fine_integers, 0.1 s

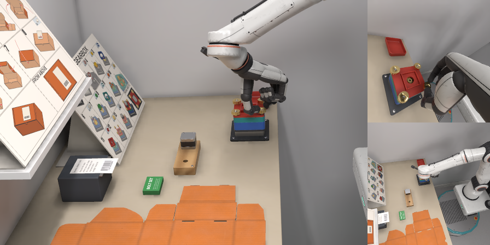R 432 -204 886, -2 -4 -100, -77 -64 4, 7, tips 24 45 154, 26 85 156, 9 62 97, -14 58 86, -31 57 78. Base. Camera 423 1433 1677, 13 -89 -44, -99 -11 -9
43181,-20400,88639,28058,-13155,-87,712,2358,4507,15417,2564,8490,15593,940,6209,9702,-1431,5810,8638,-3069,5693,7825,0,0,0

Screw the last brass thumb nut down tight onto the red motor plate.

43363,-20287,88381,24047,-19726,-375,0,2555,5205,15220,2664,7890,15393,940,6309,9402,-1431,5910,8338,-2969,5793,7525,3,-1,0
